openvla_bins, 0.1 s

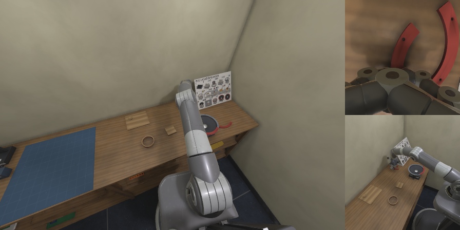R 119 -96 1191, 3 53 85, 92 -35 19, 6, tips 0 -24 167, 30 -52 59, 0 5 174, -30 -53 56. Base. Camera 864, 0 -66 -75

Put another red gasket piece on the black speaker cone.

128 122 121 128 128 128 0 128 128 128 128 128 128 128 128 128 128 128 128 128 128 128
